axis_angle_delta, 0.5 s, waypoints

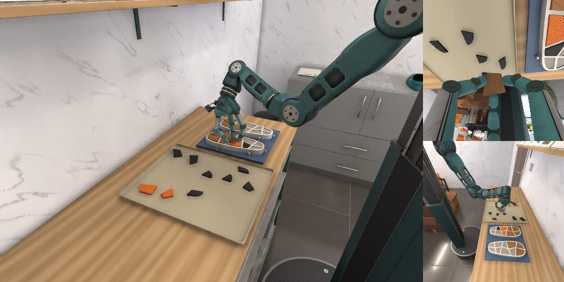R 421 -212 150, -23 26 -94, -88 -47 9, 35, tips 0 -24 152, 23 14 152, -23 13 152. Base. Camera 416 602 622, 9 -85 -51, -99 -11 1

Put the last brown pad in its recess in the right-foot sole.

position: -1.0 -15.5 4.0; rotation: -0.12 0.18 -0.98 35.2; gripper: 2.0; thumb: 0.0 0.7 -0.3; index: -0.8 -0.5 -0.3; middle: 0.8 -0.5 -0.3
base: 0.0 0.0 0.0
